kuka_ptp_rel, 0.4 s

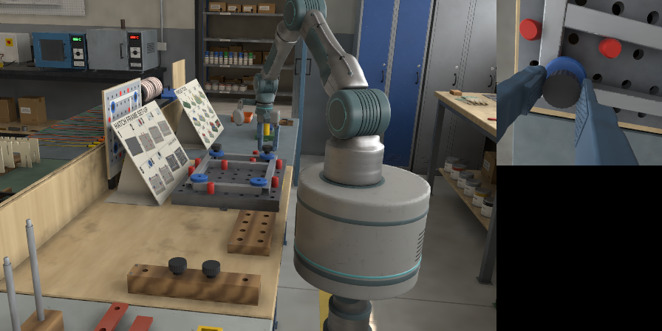R joints 44 48 89 1 43 31, 475 -423 103, 1 1 -100, 97 24 1, 39. Torso joints 254. Base. Camera -217 1200 598, 40 -86 -31, -90 -43 2

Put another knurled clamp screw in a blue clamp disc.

PTP_REL {A1 1.17, A2 0.62, A3 -1.29, A4 -0.82, A5 0.18, A6 50.07}
GRIP(28.4)
